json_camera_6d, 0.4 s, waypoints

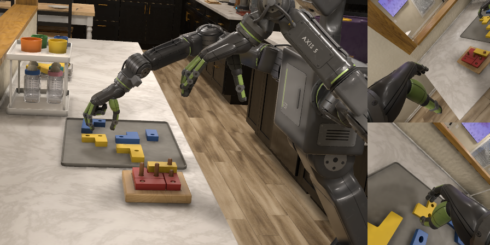R -258 11 1941, -9 96 27, -97 -3 -23, 49, tips 15 15 124, 24 79 125, 6 79 125, -10 40 66, -21 39 60. L 65 -62 1291, -9 96 28, 99 12 -11, 96, tips 15 12 123, 21 -106 124, 4 -106 125, -13 -107 122, -28 -104 102. Base. Camera 1555, 9 -96 -28
{"right": {"position": [-0.258, 0.011, 1.941], "rotation": [0.211, 0.287, -0.934, -0.973, -0.026, -0.228], "gripper": 0.049, "thumb": [0.015, 0.015, 0.124], "index": [0.024, 0.079, 0.125], "middle": [0.006, 0.079, 0.125], "ring": [-0.010, 0.040, 0.066], "little": [-0.021, 0.039, 0.060]}, "left": {"position": [0.065, -0.062, 1.291], "rotation": [0.141, -0.266, 0.954, 0.986, 0.123, -0.112], "gripper": 0.096, "thumb": [0.015, 0.012, 0.123], "index": [0.021, -0.106, 0.124], "middle": [0.004, -0.106, 0.125], "ring": [-0.013, -0.107, 0.122], "little": [-0.028, -0.104, 0.102]}, "base": [0.000, 0.000, 0.000]}

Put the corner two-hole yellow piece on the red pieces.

{"right": {"position": [-0.263, 0.053, 1.953], "rotation": [0.212, 0.286, -0.934, -0.972, -0.034, -0.231], "gripper": 0.048, "thumb": [0.015, 0.015, 0.124], "index": [0.024, 0.078, 0.125], "middle": [0.006, 0.079, 0.125], "ring": [-0.010, 0.040, 0.066], "little": [-0.021, 0.039, 0.060]}, "left": {"position": [0.065, -0.062, 1.291], "rotation": [0.141, -0.266, 0.953, 0.986, 0.123, -0.112], "gripper": 0.096, "thumb": [0.015, 0.012, 0.123], "index": [0.021, -0.106, 0.124], "middle": [0.004, -0.106, 0.125], "ring": [-0.013, -0.107, 0.122], "little": [-0.028, -0.104, 0.102]}, "base": [0.000, 0.000, 0.000]}
